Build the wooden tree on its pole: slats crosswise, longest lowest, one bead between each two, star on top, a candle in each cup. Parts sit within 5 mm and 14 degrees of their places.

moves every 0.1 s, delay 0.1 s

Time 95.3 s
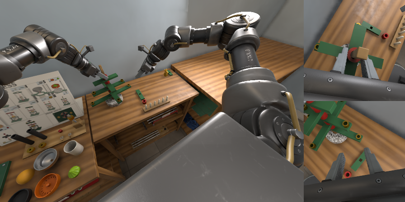C550 R477600395437577514521499598043e578532365 L430595383539584538569500428034e406534291

R499513500499509499500 L495490494501499499500
R499527500499518498500 L490483486504498497500
R500538499499525498500 L487487478509495491500e434513465
R499542499499529498500 L487496472515493486500e418542452
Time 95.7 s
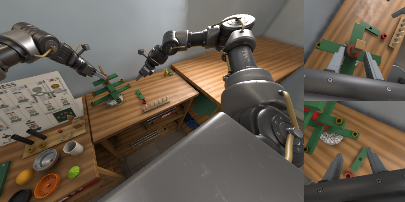C550 R477609396443578525541501591052e574535366 L427591378542580543572500430043e392534284

R499547499499532497500 L485503468519491482500e418565441
R500552499498535496500 L482508463525488480500e424582424
R501553498498536497500 L481513459528487478500
R501544498498531498500 L484513462524489482500
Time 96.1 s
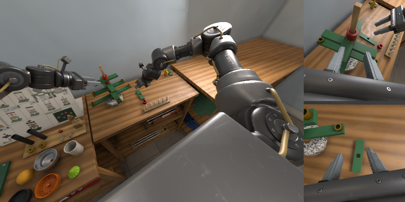C550 R477629395463581545577500564052e558543370 L421594364550549571582501442043e363563257

R501530499499522499500 L489509472518492487500
R502516500500512500500 L496505486510496493500
hold
R501501500
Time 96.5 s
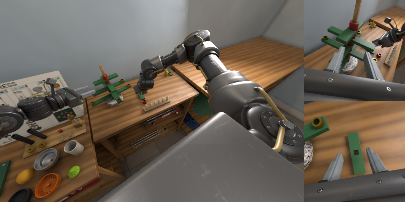C550 R477637395473581551589500546052e549547371 L418596357549531581586500448043e359576243

hold
hold
hold
R500508500499500499500
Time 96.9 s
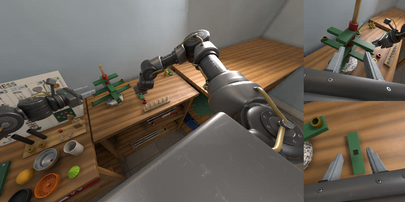C550 R477637395473581551588500547052e549547371 L418596357549531581586500448043e359576243

R500516500
R500522500
R500520500e497512499
R500515500e497508500
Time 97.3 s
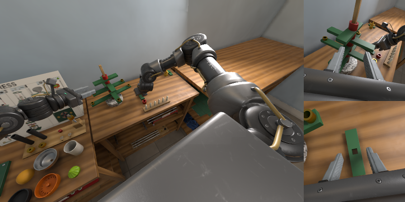C550 R477644395474582550589500547052e547552371 L418597357549531581586500448043e359576243

R500510500500500500466
hold
hold
R500500500
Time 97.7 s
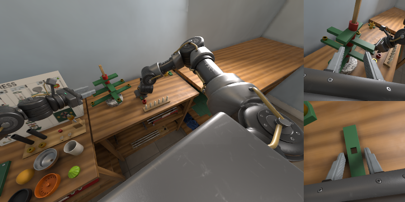C550 R477647395474582550589500547030e546553371 L418596357549531581586500448043e359576243

hold
hold
R500498500
R500487499
R498473499
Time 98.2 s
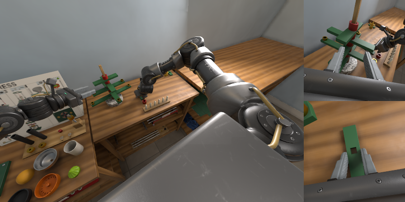C550 R477644395474582550588500547029e547552371 L418597357549531581586500448043e359576243

R494457498500499500500
R489446496500498500500e497463497
R485439495500498500500e494457495
R483437494500497500500e493457493
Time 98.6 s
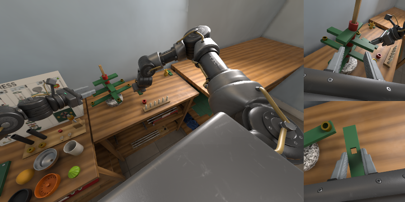C550 R474626394472582550587500549029e546539370 L418597357549531581586500448043e359577243

R481438494500497500500e491459491
R479439493500497500500
R474441491500496500500
R470442489500495500500
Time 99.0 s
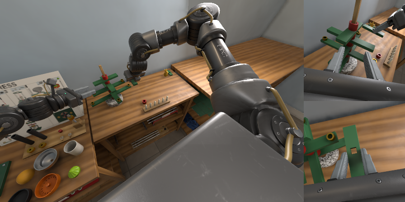C550 R464599390469582548585500553029e542524366 L418597357549531581586500448043e359577243

R465446487500495499500
R462449487500494500500
R459454486500494500500e471472481
R459458486500493500500
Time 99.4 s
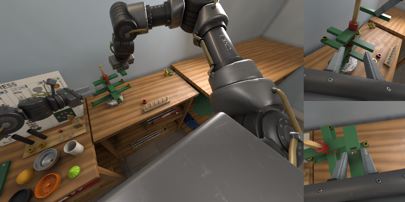C550 R451581386466582546581500559029e533512359 L418597357549531581586500448043e359577243

R466467488501495500500
R476477491501496501500
R488489496500498501500
R497496499
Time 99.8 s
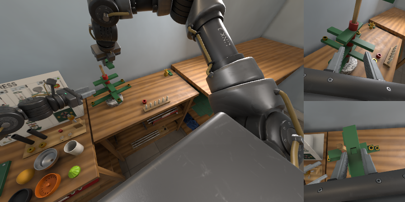C550 R440571382464582544577500564029e525507355 L418597357549531581586500448043e359577243

hold
hold
hold
R490501499
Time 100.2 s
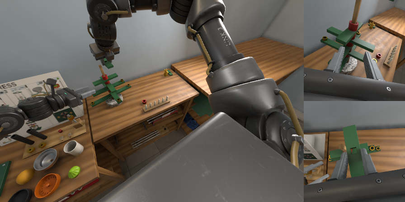C550 R440571382463582544577500564029e525507354 L418597357549531581586500448043e359577243

R481503498
R476504497
R478504497
R486504498
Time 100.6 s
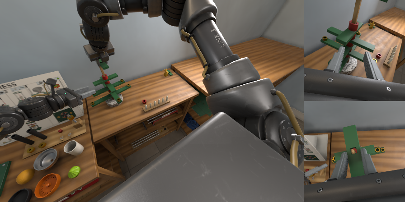C550 R432572381464582544577500564029e518508352 L418597357549531581586500448043e359577243

R495504499
R500505501
R501505501
R500503500
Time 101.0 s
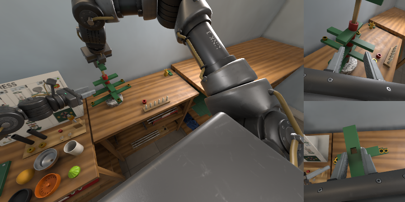C550 R430574381463582544577500564029e516509352 L418597357549531581586500448043e359577243

hold
hold
hold
R501510500501499500500
R501522500
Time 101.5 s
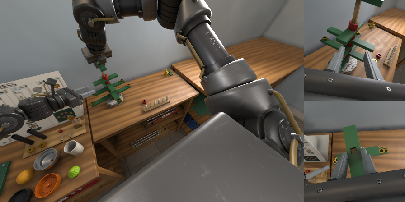C550 R430575381463582544577500564029e516510353 L418597357549531581586500448043e359577243

R501532500
R500532500
R500527500
R501518500
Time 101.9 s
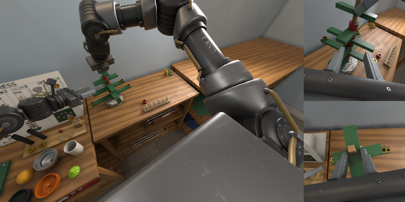C550 R431588381463582544577500564029e515517356 L418597357549531581586500448043e359577243

R500508500
hold
hold
R501500500500500500514
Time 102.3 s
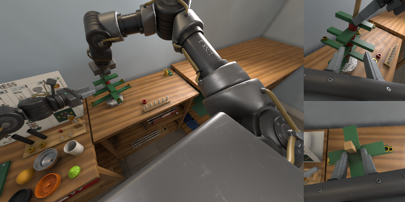C550 R431590381463582544577500564029e515518356 L418597357549531581586500448043e359577243

R502498499499500500523
R506491494
R513485488e510484497
R525489480500500499500
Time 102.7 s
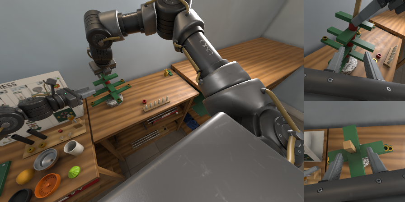C550 R432588379463582544577500564052e517516356 L418597357549531581586500448043e359577243

R537499476499500499500
R545517481497500497500
R548532489495499496500
R547544498493498494500
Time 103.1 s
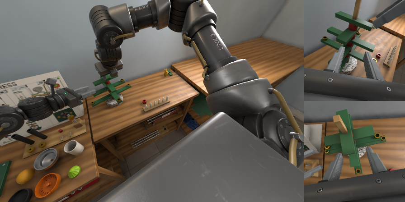C550 R447589372465584542577500564052e528515360 L418596357549531581585500448043e359577243

R543547503493498494500
R541549505493498493500
R540550506493498493500e527528514
R540550507492498493500e527528512
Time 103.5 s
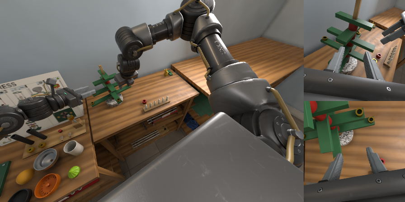C550 R464608373471590533575499567052e539526366 L418596357549531581586500448043e359576243

R540549508492498494500e527529510
R539548507493498494500
R536544507494498494500
R528535505495499495500
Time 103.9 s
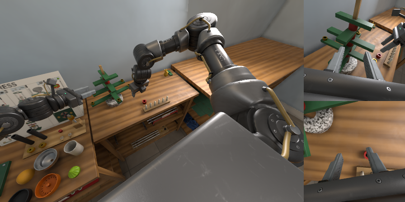C550 R479628375478595523573500569052e550538370 L418597357549531581586500448043e359577243

R519523504497500497500
R510511502498500498500
R504504501
hold
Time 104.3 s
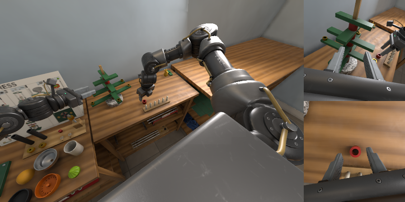C550 R486636377482597518572500569052e553542370 L418597357549531581586500448043e359577243

hold
R499509499
R499518499
R500524499
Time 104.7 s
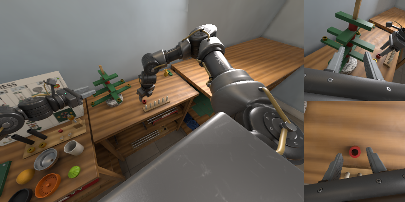C550 R486641377483597518572500569052e552544371 L418597357549531581586500448043e359577243

R500523501
R500518500
R500512500501500501466
hold
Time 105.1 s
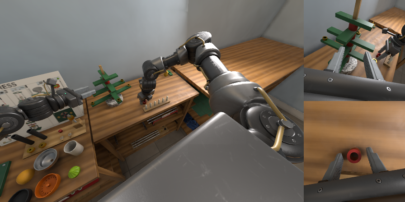C550 R486647377482597519572500569052e551550371 L418597357549531581586500448043e359577243

hold
hold
hold
R500500500
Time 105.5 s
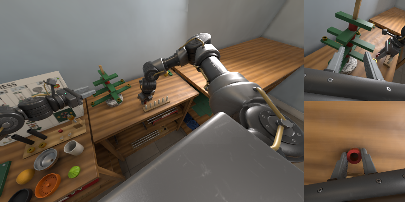C550 R486648377482597519572500569029e551550371 L418597357549531581586500448043e359577243

R499498500
R498487500e497487499
R495472500e498479499
R486457500e491470497
R475447502
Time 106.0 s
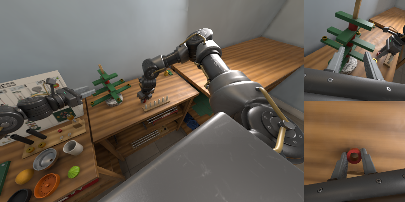C550 R485641377482596519572500569029e550543370 L418597357549531581586500448043e359576243

R468443502
R466441503
R465442503
R464443503
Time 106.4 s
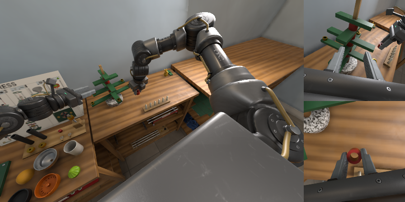C550 R472618378482597519572500569029e541528367 L418596357549531581586500448043e359576243

R463444503e467465483
R461445504
R458446504
R457448503e457467471
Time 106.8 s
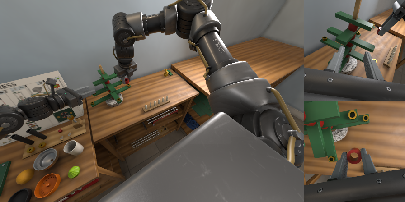C550 R457595380482597519572500569029e527516360 L418596357549531581586500448043e359577243

R456450503e454468466
R458453504
R466464503
R476475503500500500500
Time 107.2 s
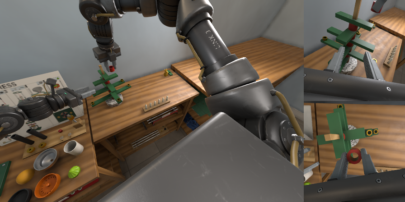C550 R440576381482597519572500569029e510506347 L418596357549531581586500448043e359577243

R488487502
hold
hold
hold
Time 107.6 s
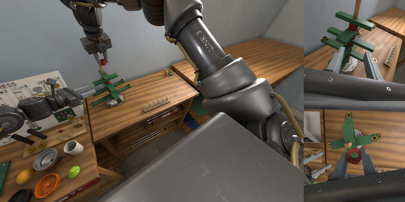C550 R436571381482597519572500569029e505505343 L418597357549531581586500448043e359577243

hold
R492502501
R485504503
R482505503
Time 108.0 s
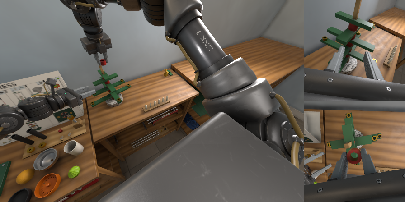C550 R434572381482597518572500569029e501507342 L418596357549531581586500448043e358577243

R486505502
R492505501
R498505501
R501504500
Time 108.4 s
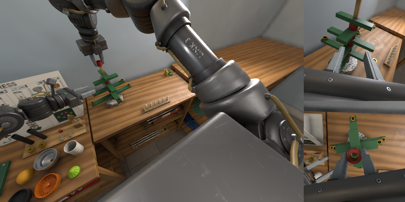C550 R429574382482597519572500569029e497510340 L418597357549531581586500448043e359577243

R501504500
hold
hold
hold
